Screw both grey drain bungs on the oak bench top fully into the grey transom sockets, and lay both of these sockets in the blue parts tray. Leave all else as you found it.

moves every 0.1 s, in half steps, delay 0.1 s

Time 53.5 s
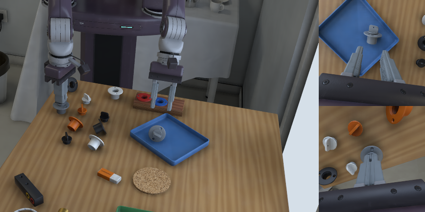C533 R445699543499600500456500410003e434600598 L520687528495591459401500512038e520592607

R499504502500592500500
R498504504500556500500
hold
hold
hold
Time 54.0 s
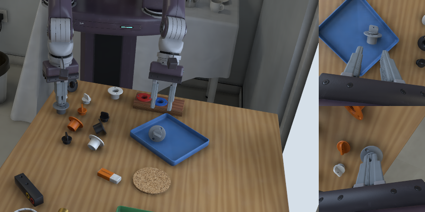C533 R445699543499600500411499455003e434600598 L520687528495591459401500512038e520592607

R498476504 L496496509495512491500
R502446505499500497500 L492494516493524481503
R523428509494500488500 L492492521492526479500
R544426514490498480500 L490492522489526481500
R564434520488496474500 L490492526481520484500
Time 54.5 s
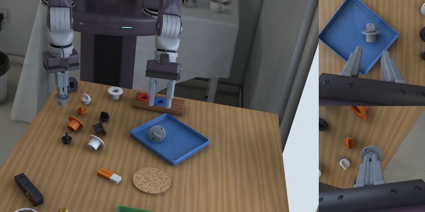C533 R447690544503600498411502455003e434594603 L519687530499590456404512526041e518590609

R577446524488492474500 L484488532471512491500
R585452525486490473500 L476486535469512496500
R585454525486490473500e506482520 L476488535471516495503e494490531
R579458525486492478500e511472532 L478488532472520493500
R571462523485492480500e512474530 L479488530475522492503
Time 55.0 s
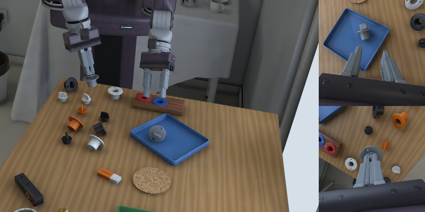C533 R468675550527595486416516448003e436582614 L514684539498576435411529535042e515584617

R561466520489492481500e509482522 L479488530477522493500
R548474516488488488500e507490517 L478492532476524495500
R527484508477456502500e505496509 L478488532474524499500
R509494504464422514500e502502501 L477486533472522502500
R501498503459408520500e501502498 L475486534473522505500
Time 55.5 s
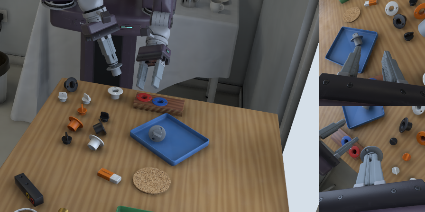C533 R482667554540589479430515430003e438577620 L509681547486558420422544545045e516583620

R499498502458406522500 L474488536472522507503
R499498502458406522500e501500498 L474486536472520511500e519532489
R499500502457406521500 L474486536473520514500
R499498502457408521500 L476484537473518516500
R499498502457408521500 L475486534473516520500
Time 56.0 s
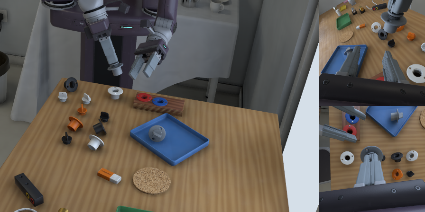C533 R482667554541589480513472405003e438577620 L502677557466534412427550547048e520589618

R499500502457406524500 L473486525476516522500
R499498502457406524500 L469488514478516523500
R499498502458406522500 L471492495482514520500
R499498502458406522500 L475496479487510514500
R499498502457406521500 L484496481492506507500
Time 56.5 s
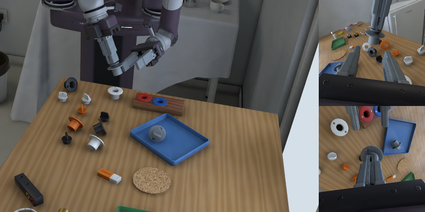C533 R483667554540589480584455469003e438578620 L494674562450507414425546547048e523601611

R498498504457406521500
R498498504456406523500
R499498502456406523500
R499498502458408522500
R499498502458408522500
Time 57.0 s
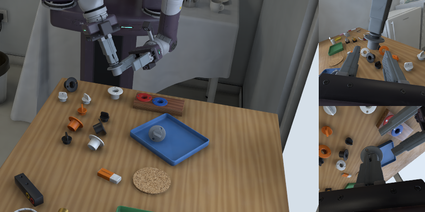C533 R483667554541589479575481564003e438578621 L492673560447503415425545548048e523603609

R499498502456406523500
R499498502456406523500
R499498502457406521500
R499498502457406521500
R499498502457408521500
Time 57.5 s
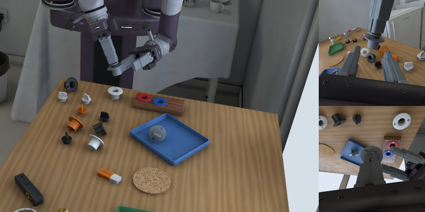C533 R483667554540589480494525597003e438578621 L492673560448503415425545548048e523603609

R498498504456408523500
R499498502456406523500
R499498502461412521500
R499498502476448513500
R499498502492484503500
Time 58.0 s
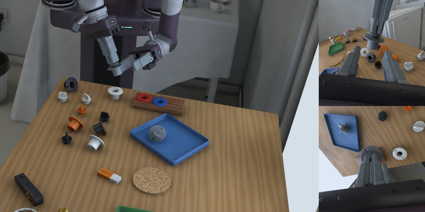C533 R483667554540589480420545539003e438579621 L492673560448503415425545548048e523603609

R499498502
R497498501500500500500
hold
R499498502
L498500499500500500497
R501498503498498499500 L490500489
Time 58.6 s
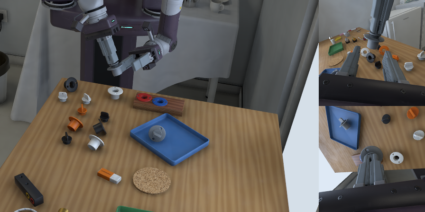C533 R482667554540589479416545531003e438579621 L492673560448503415425545548048e523603609

R499498502 L482500478500500500497
R497498501500500500500 L475500468
L473500463
L477500465500498500500
L482500473
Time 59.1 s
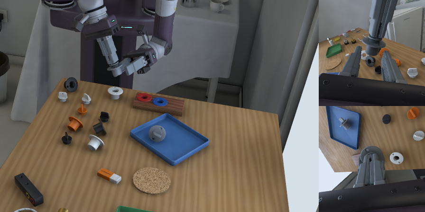C533 R482667554540589479416545531003e438579621 L486674551447503415425545548043e516604607

R500498504 L491498487
hold
hold
L498498504500500500460
L499500502500500500460
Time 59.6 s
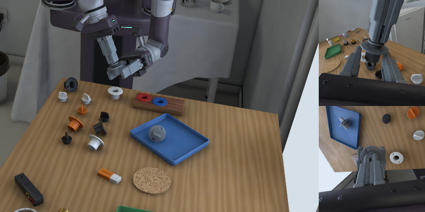C533 R482667554541589479416545531003e438579621 L485674548448503415424545548043e515604606

L499498502500500500472
L499498502
hold
R499498502
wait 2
R499498502517536493500
R499498502533574482500
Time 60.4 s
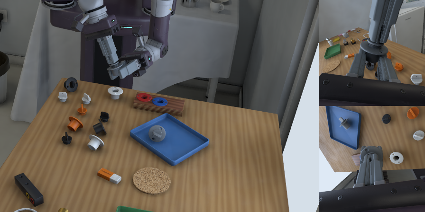C533 R482667554540589479418545535003e438579621 L485674548448503415424545548027e515604606

R499498502539588479500
R499498502542592478500
R499498502543594479500
R499498502543594479500
R499500502543596476500
